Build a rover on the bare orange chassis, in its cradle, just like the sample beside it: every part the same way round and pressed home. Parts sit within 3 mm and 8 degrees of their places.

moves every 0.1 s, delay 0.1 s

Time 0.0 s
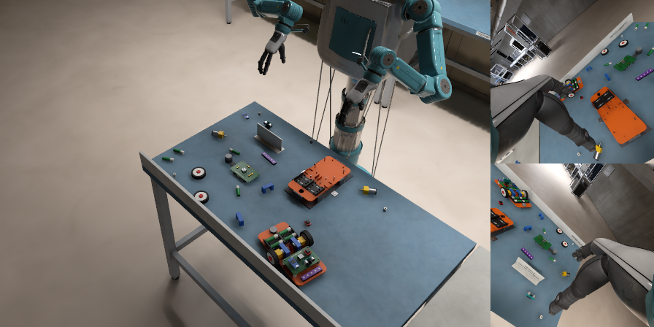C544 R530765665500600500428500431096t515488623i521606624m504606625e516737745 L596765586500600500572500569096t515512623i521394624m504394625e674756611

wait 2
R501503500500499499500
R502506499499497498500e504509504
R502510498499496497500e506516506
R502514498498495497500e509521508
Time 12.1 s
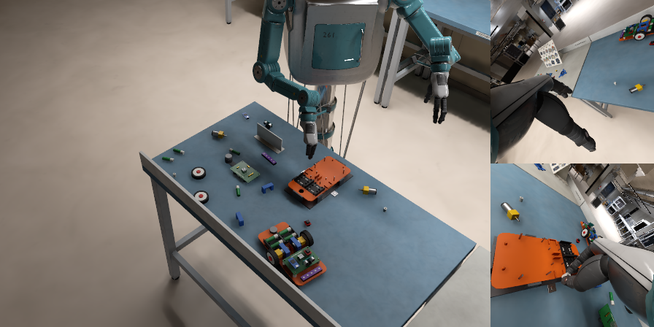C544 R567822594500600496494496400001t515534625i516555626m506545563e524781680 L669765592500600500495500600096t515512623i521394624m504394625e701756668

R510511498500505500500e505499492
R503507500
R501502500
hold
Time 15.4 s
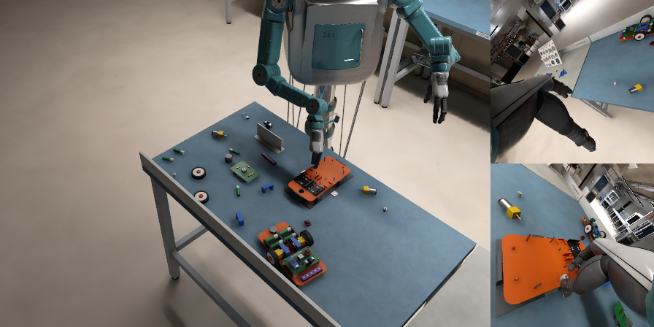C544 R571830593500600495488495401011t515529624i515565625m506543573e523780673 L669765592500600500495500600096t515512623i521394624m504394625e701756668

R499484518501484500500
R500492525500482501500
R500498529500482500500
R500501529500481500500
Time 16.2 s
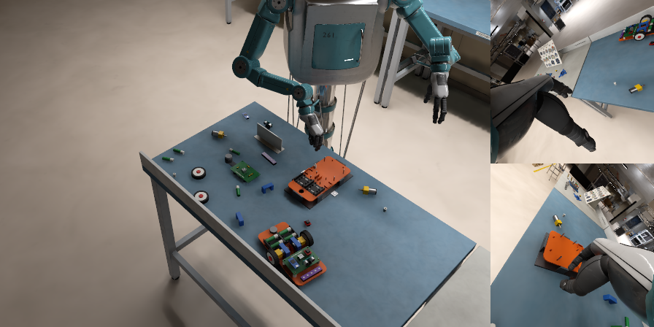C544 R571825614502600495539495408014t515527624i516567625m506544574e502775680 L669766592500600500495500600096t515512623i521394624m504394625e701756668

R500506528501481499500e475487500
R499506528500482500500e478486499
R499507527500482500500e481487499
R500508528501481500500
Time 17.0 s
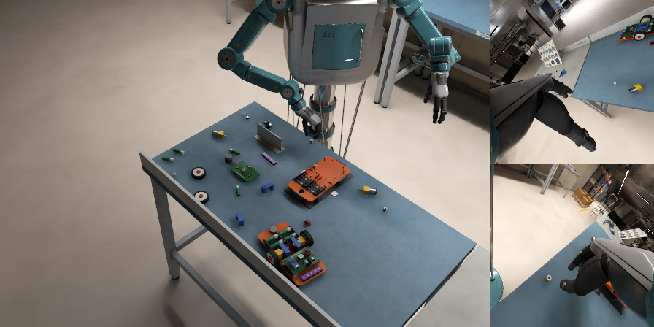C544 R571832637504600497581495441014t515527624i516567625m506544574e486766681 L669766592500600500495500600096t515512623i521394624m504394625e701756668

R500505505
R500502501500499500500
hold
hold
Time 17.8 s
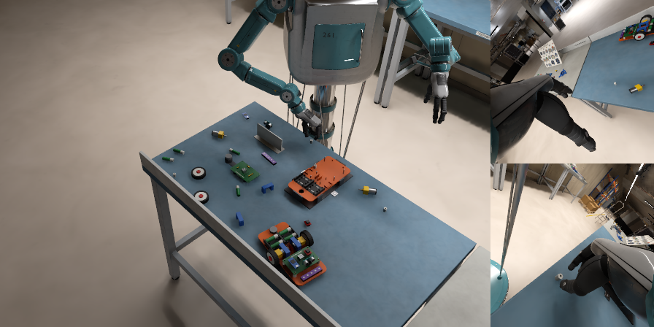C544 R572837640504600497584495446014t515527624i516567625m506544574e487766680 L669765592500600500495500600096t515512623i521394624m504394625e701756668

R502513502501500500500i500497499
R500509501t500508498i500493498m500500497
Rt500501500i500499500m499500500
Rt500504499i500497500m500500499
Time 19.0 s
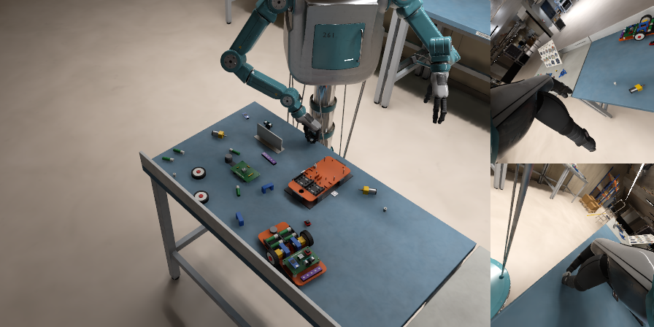C544 R573842641504600498584496446001t515535625i516559626m506544574e489768681 L669765592500600500495500600096t515512623i521394624m504394625e701756668

Rt501508497i502493497m500500497
R500497500i501493497
R500490500500501500500i501493498m500500497
R501481494500505500500m500500497
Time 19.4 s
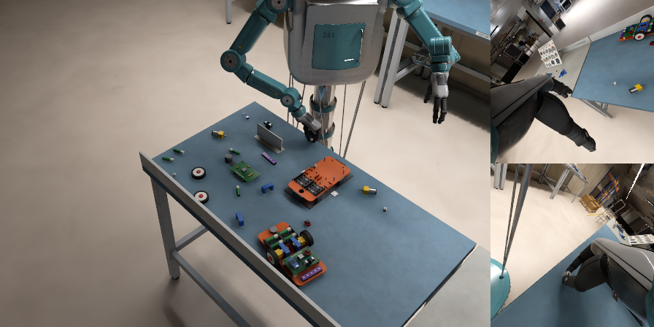C544 R573841641504600498584496446000t515536624i516558625m506544571e489768681 L669766592500600500495500600096t515512623i521394624m504394625e701756668

R503474486500512500500m500500497
R506472475500516500500m500500497
R509476464500518500500
R511480455500518500500m500500497
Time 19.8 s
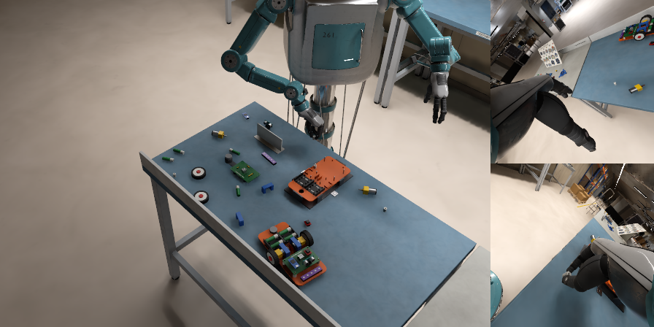C544 R575831633504600498573496432000t515536624i516558625m506544568e490769682 L669765592500600500495500600096t515512623i521394624m504394625e701756668

R511484451500518500500
R511487449499517500500
R512489448499516501500m500500497
R512490447500514501500e533503470
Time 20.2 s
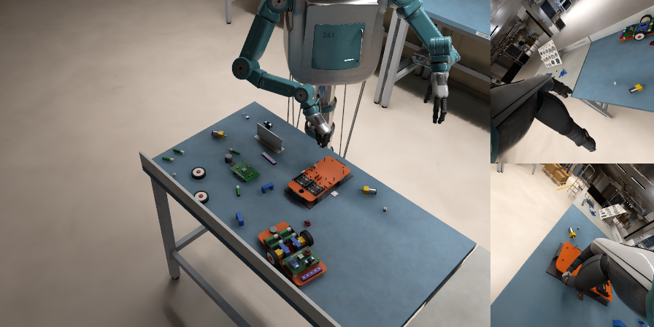C544 R579825612503600497553496415000t515536624i516558625m506544566e502774675 L669765592500600500495500600096t515512623i521394624m504394625e701756668

R512492447500512500500e532498468
R511494448499511500500e532496470
R511496450499509500500e533493471
R510501455499507500500e530491473
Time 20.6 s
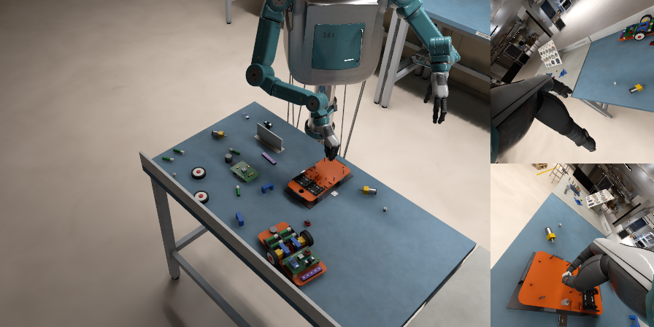C544 R584822589502600497537496407000t515536624i516558625m506544564e517774662 L669766592500600500495500600096t515512623i521394624m504394625e701756668

R509507463499505500500
R506511475499503500500
R502512488
R500510497499501500500
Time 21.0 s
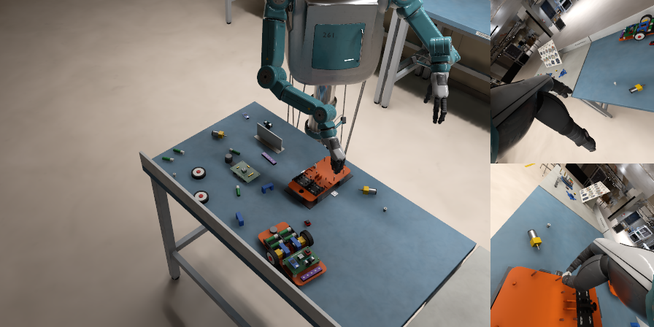C544 R588825575502600497531496405000t515536624i516558625m506544564e528770652 L669766592500600500495500600096t515512623i521394624m504394625e701756668

hold
hold
hold
R500502500
R500503500500500499500
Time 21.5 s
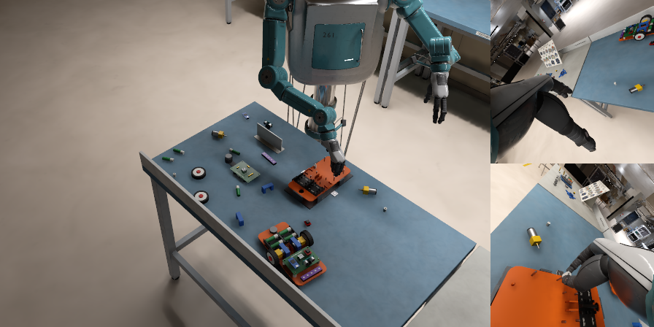C544 R588826575502600496530496405000t515536624i516558625m506544564e529770652 L669765592500600500495500600096t515512623i521394624m504394625e701756668

R501504500
R500505500
R500506500
R500506500
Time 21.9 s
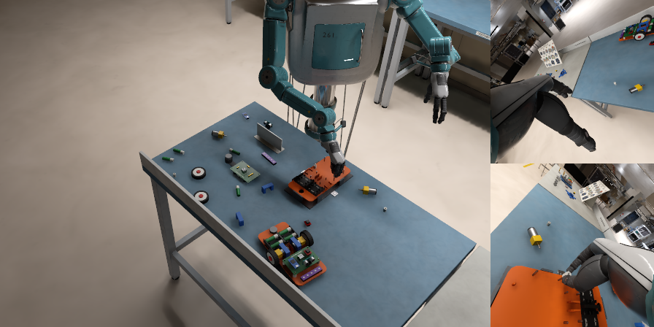C544 R588828575503600496530495405000t515536624i516558625m506544564e530771653 L669765592500600500495500600096t515512623i521394624m504394625e701756668

R500504500
hold
hold
hold
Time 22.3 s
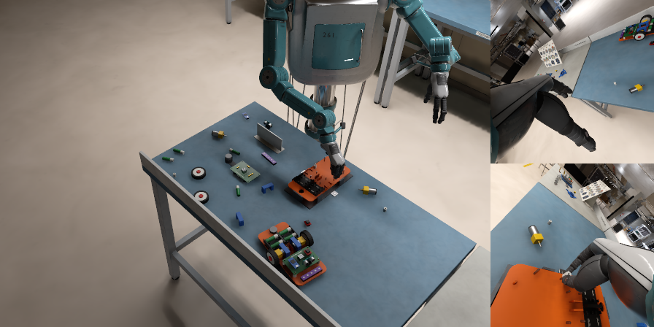C544 R588830575503600496530495405000t515536624i516558625m506544564e530771653 L669765592500600500495500600096t515512623i521394624m504394625e701756668

R500505500
R500510500
R500511500
R500509500t501505498i501495498m500501499
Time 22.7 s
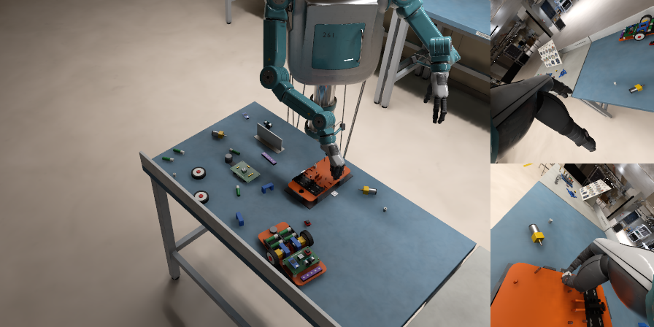C544 R588832575502600496530496405000t515536624i516558625m506544564e531771653 L669765592500600500495500600096t515512623i521394624m504394625e701756668

R500505500t500502500i500498500m500500499
R500502500t500499500i500501500m500499500
Rt500499500i500501500m500499501
Rt500498500i500502500
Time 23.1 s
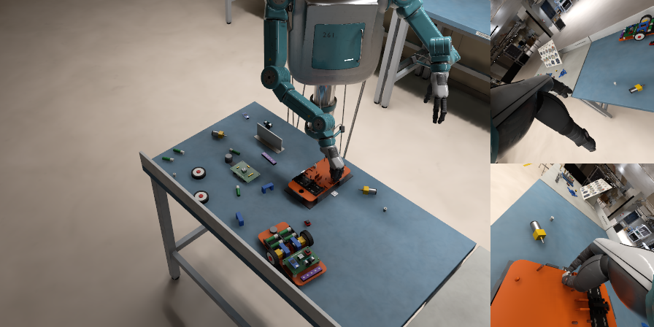C544 R588834575502600496530495405001t515535624i516558626m506544563e532771653 L669765592500600500495500600096t515512623i521394624m504394625e701756668

Rt500498500i500503500
Rt500495500i499505500m500500502
Rt500496500m500500505
Rm500500504
Rm500500507
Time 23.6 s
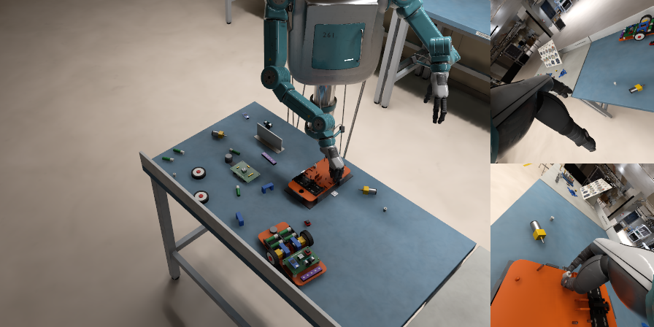C544 R588834575502600496530495405008t515531624i515563625m506544566e532771653 L669765592500600500495500600096t515512623i521394624m504394625e701756668

R500499500t500499500
R500495500m500500505
R500489500
R500484500
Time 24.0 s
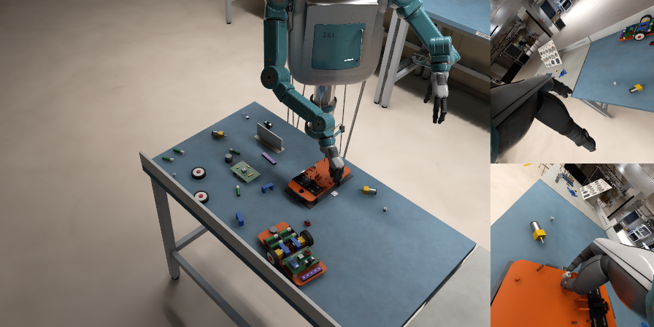C544 R588833575502600496530495405010t515529624i515564626m506543572e531771653 L669766592500600500495500600096t515512623i521394624m504394625e701756668

R500481500
R500483500m500500501
R500488500
hold
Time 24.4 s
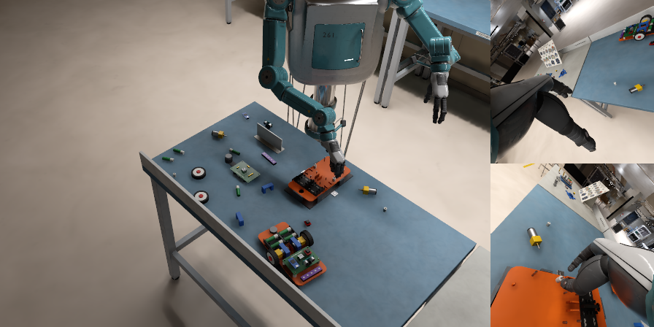C544 R588826575502600496530495405010t515529624i515564626m507543574e529771653 L669765592500600500495500600096t515512623i521394624m504394625e701756668

hold
hold
R500499499
Re497502497 L500499500e500502498
R500499500e496507497 Le500505495
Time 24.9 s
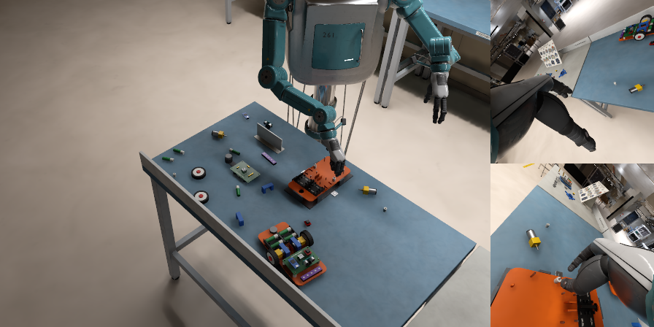C544 R588825575502600496530495405010t515529624i515564626m507543574e529771653 L669765592500600500495500600096t515512623i521394624m504394625e701756668

Re496512498 Le501508493
Re496514497 Le501509491
Re496516496 L500499500e501511489
Re496518496 Le500511488
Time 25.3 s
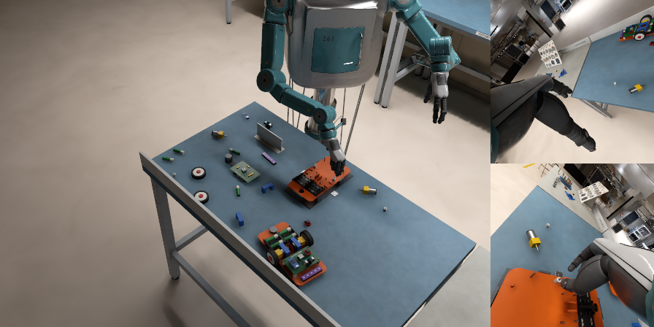C544 R588825575502600496530495405010t515529624i515564626m507543574e527775651 L669765592500600500495500600096t515512623i521394624m504394625e701759665

Re497518495 Le500512487
Re497518495 Le500511487
Re497517495 L500500500e500510488
Re498514495 Le500509490
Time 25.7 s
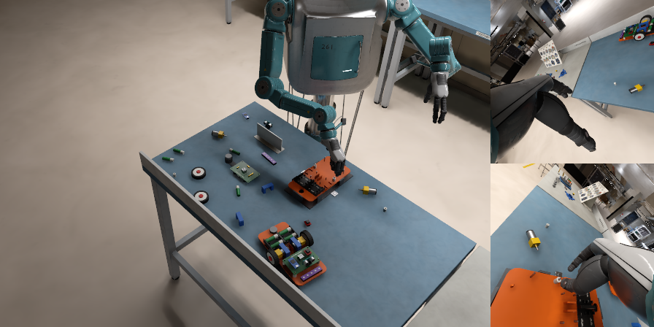C544 R588825575503600496530495405010t515529624i515564626m507543574e526783650 L669765592500600500495500600096t515512623i521394624m504394625e701764660

R500500499e499511496 Le500507491
R500501500e499508497 L500501500e500505494
Re500505498 Le500503497
L500500500
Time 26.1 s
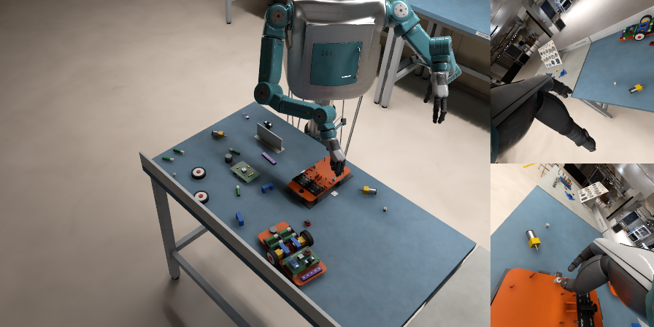C544 R588825575503600496530495405010t515529624i515564626m507543574e525788648 L669765592500600500495500600096t515512623i521394624m504394625e701767656

hold
hold
hold
R493501501500502500500t500498500i500502500
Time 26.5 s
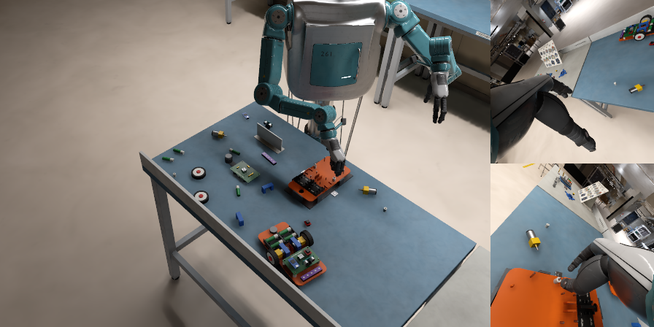C544 R588825575502600496530495405010t515529624i515564626m507543574e525788648 L669765592500600500495500600096t515512623i521394624m504394625e701768656

R484501501500504500500
R473501502500506500500i500502500
R463502503500509500500
R454502504500512500500
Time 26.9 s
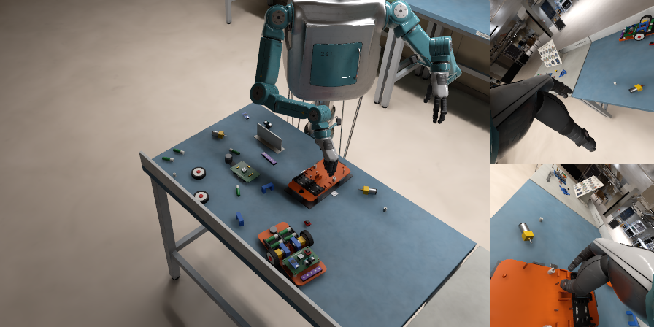C544 R579825575502600496523495403013t515527624i515566626m507543574e521789650 L669765592500600500495500600096t515512623i521394624m504394625e701768656

R448502505501513501500
R446503505501512501500
R446503505500512500500
R446502505500512500500e469495518
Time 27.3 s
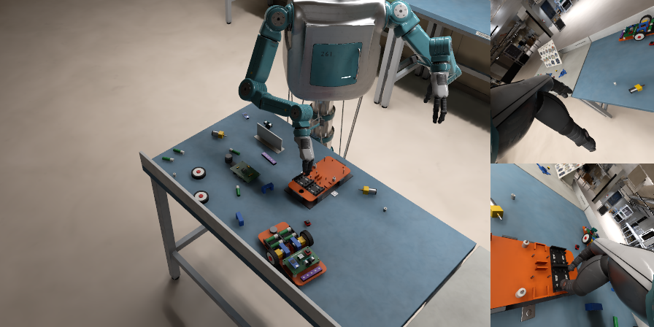C544 R557826578501600496505496400013t515527624i515566626m507543574e509790657 L669765592500600500495500600096t515512623i521394624m504394625e701768656

R446502505500511501500e470493516
R446503505500511501500e472492517
R446503505500511500500
R446502505500510500500
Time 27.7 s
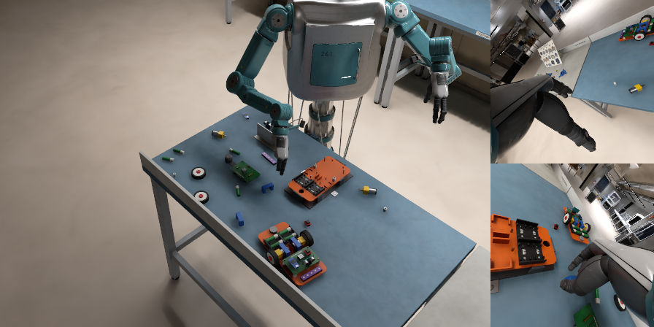C544 R534827580500600495488496401013t515527624i515566626m507543574e496788665 L669765592500600500495500600096t515512623i521394624m504394625e701768656

R446502505501509501500
R447502505501509501500
R446502505500509500500
R446502504500509500500
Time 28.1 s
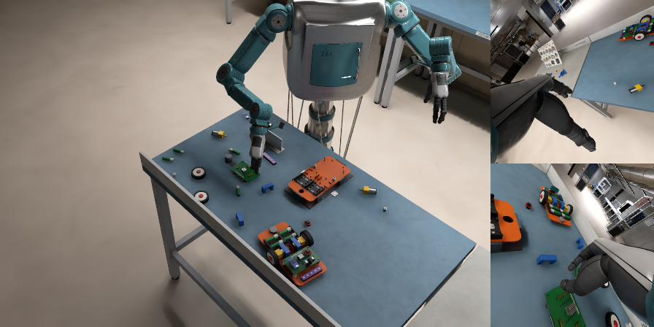C544 R511828582500600496475496403013t515527624i515566626m507543574e486783673 L669765592500600500495500600096t515512623i521394624m504394625e701768656

R446502505500508500500
R446503505500507501500
R446503505500507501500e482483510
R446502505500507500500
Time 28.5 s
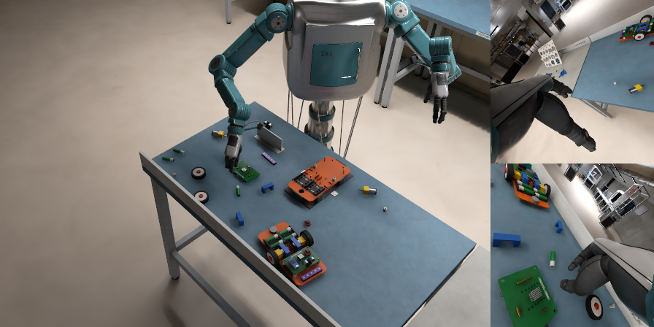C544 R487829584499600496464496407013t515527624i515566626m507543574e478777679 L669765592500600500495500600096t515512623i521394624m504394625e701768656

R446501505500507500500
R446502505500506501500
R446502505500505501500
R446502504500505500500
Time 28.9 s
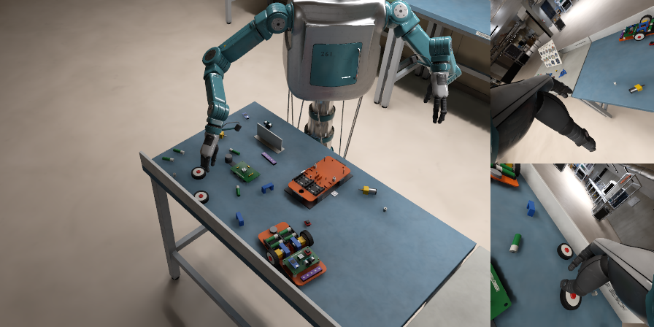C544 R464830586498600497455496411013t515527624i515566626m507543574e472770682 L669765592500600500495500600096t515512623i521394624m504394625e701768656

R446502504500505500500
R447502505500504501500
R450503505500503501500
R457504504500503500500
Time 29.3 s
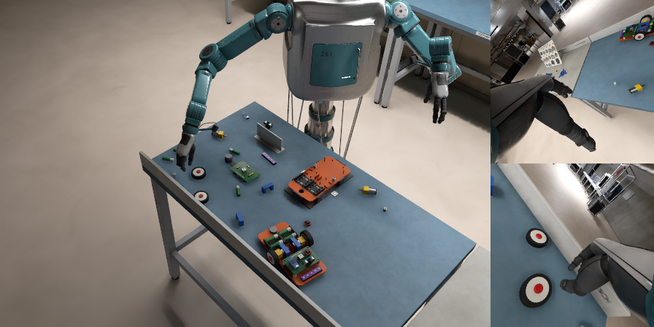C544 R441831588498600497450496414013t515527624i515566626m507543574e469765680 L669765592500600500495500600096t515512623i521394624m504394625e701768656

R465506503500503500500
R477507502
R488507501
R495505501
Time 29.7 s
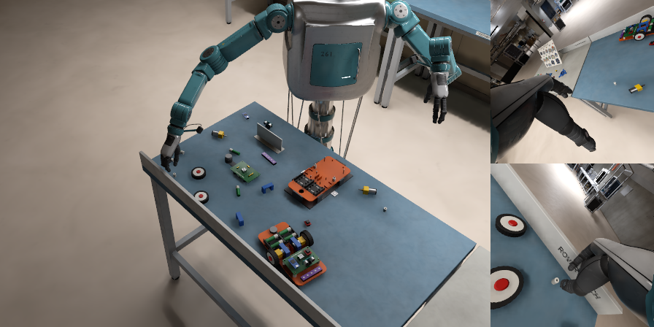C544 R428833590499600497447497415013t515527624i515566626m507543574e470765675 L669765592500600500495500600096t515512623i521394624m504394625e701768656

hold
hold
hold
R503506500
R506513500499501501500
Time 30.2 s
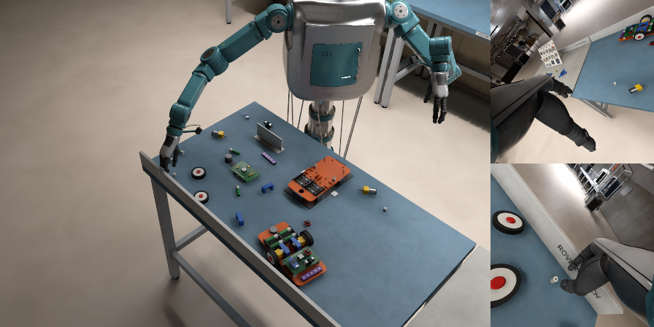C544 R427834590498600497447496415013t515527624i515566626m507543574e470765674 L669765592500600500495500600096t515512623i521394624m504394625e701768656

R506517500
R504517500t500502500i500498500
R502513500t501504500i501495499m500500499
R501509500t500502500i500498500m499500500
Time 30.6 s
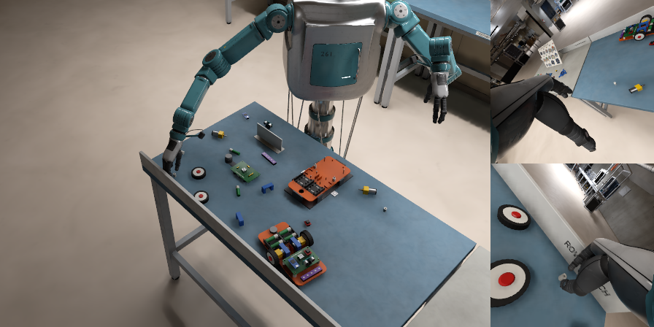C544 R429840590497600496446495416013t515527624i515566626m507543574e472769674 L669765592500600500495500600096t515512623i521394624m504394625e701768656

Rt500503499i500497499m500500499
Rt500499500i500501500m500500501
R500500500i500501500
Rt500502501i500497501
Ri500497501
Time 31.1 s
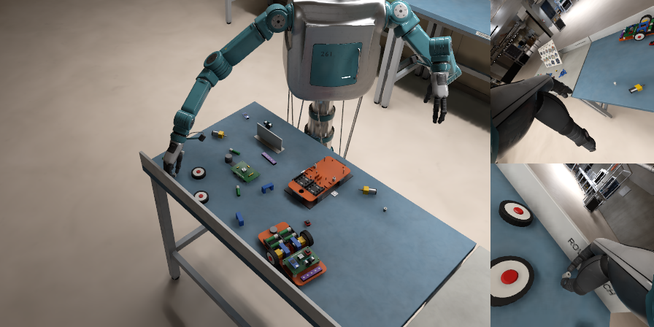C544 R430843590497600496446495416009t515530624i516564625m506543574e474770673 L669765592500600500495500600096t515512623i521394624m504394625e701768656

Rt500504500i500495500
Rt500505500i501493500
Rt500505500
Ri501494500
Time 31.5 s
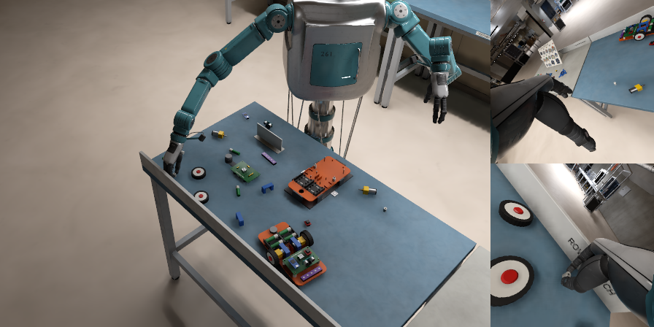C544 R430843590497600496446495416003t515533624i516559626m506543575e474770673 L669765592500600500495500600096t515512623i521394624m504394625e701768656

Rt500503499i500496498m500500499
Rt501507497i501492496m500500497
R500497500t501508497i501492496
R501489500t501510497i501491497m500500497
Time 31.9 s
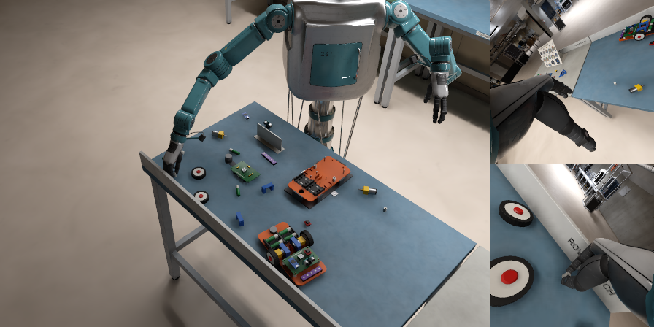C544 R430843590497600496446495416001t515534625i516556626m506543574e474770673 L669765592500600500495500600096t515512623i521394624m504394625e701768656

R508482501500498500500m500500497
R523478502500496500500m500500497
R538480503500494500500m500500497
R550485504500493500500
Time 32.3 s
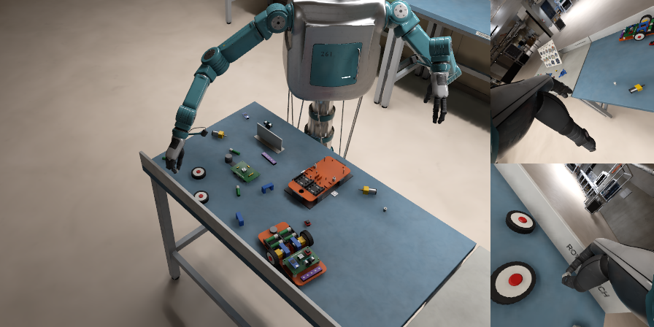C544 R434836590497600496449495414000t515535624i516556626m507544570e470767678 L669765592500600500495500600096t515512623i521394624m504394625e701768656

R556490505500493499500m500500497
R557494505500493499500e499500514
R558496504500493499500
R558496504501494500500m500500497
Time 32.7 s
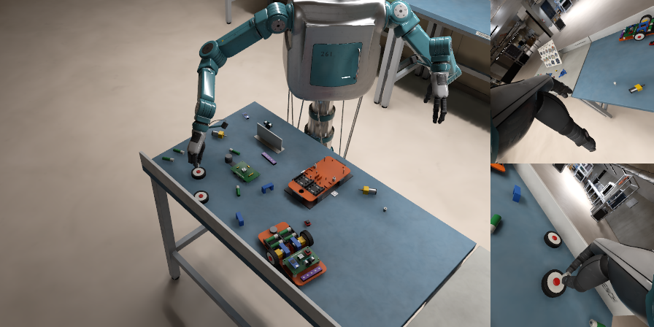C544 R457831592497600495458495410000t515535624i516556626m507544567e468766687 L669765592500600500495500600096t515512623i521394624m504394625e701768656

R557497505501494500500
R557497505500494499500
R557497505500494499500t502509498m500501498
R557497504500494499500
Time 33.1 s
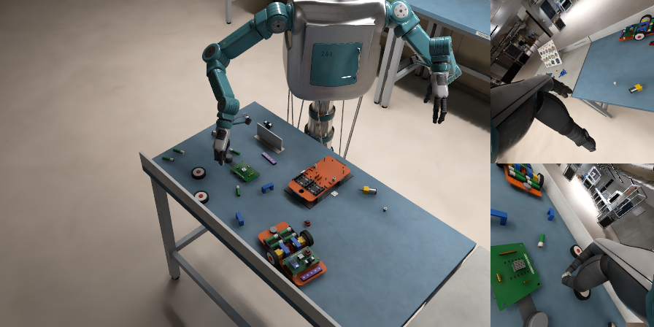C544 R481829594498600495466495406000t515535624i516556626m507544564e471771689 L669766592500600500495500600096t515512623i521394624m504394625e701767656

R557497504500495500500
R557496504500495500500e518520490
R558496505501495500500e520520488
R557497505501496500500e524521487
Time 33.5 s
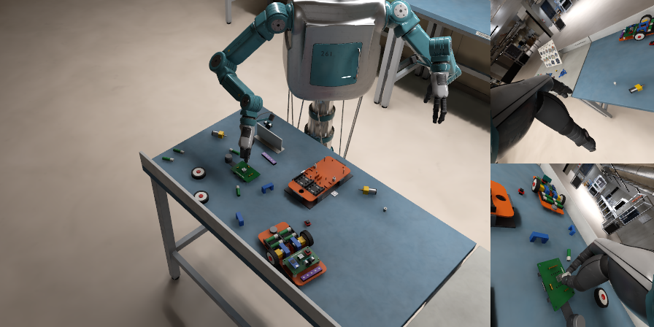C544 R506828596498600495473495404001t515535625i516556626m507545563e479779687 L669765592500600500495500600096t515512623i521394624m504394625e701768656

R557497504500496499500
R558497505500496499500
R557496505500496500500
R557496504500496500500
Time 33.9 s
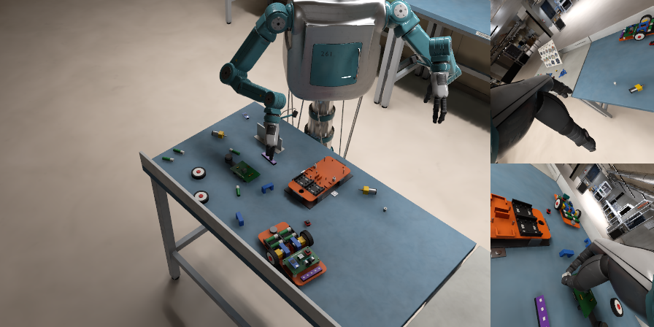C544 R531827598499600495479495402001t515535625i516556626m507545563e491789681 L669765592500600500495500600096t515512623i521394624m504394625e701768656

R557497505500497500500
R557497505501497500500e540514484
R557497505e540511483
R556497504500498499500
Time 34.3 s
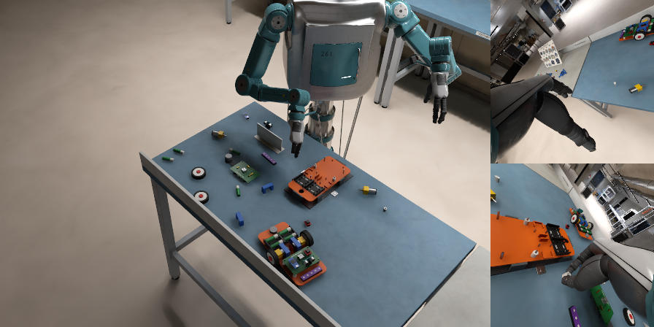C544 R555825600498600496484495401001t515535625i516556626m507545563e507796675 L669765592500600500495500600096t515512623i521394624m504394625e701768656

R552499504500498499500
R544501504500498500500 L500500500
R531505503
R517509501
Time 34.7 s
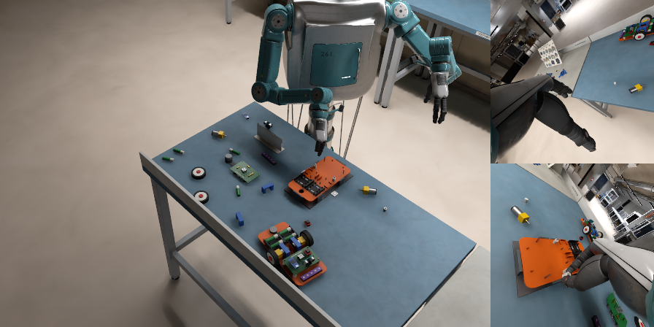C544 R577824602499600496486496401001t515535625i516556626m507545563e524799670 L669765592500600500495500600096t515512623i521394624m504394625e701768656

R507508501
R502504501
hold
hold
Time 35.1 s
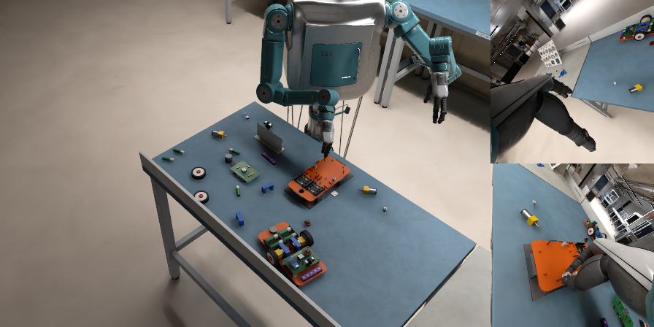C544 R582827602499600496487496401001t515535625i516556626m507545563e528800670 L669765592500600500495500600096t515512623i521394624m504394625e701768656

hold
R499500501
R499502501
R500504500
R500506500
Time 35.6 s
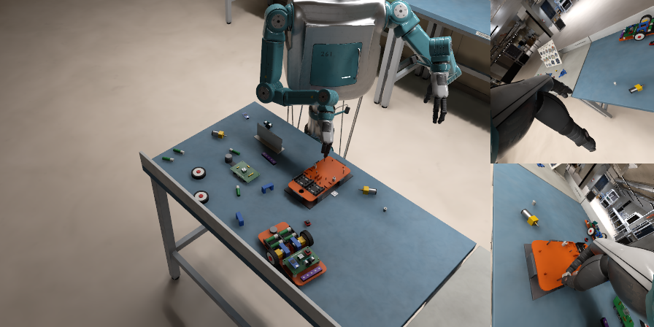C544 R582827602499600496487496401001t515535625i516556626m507545563e527800670 L669766592500600500495500600096t515512623i521394624m504394625e701768656

R500506500
R500504500
hold
hold
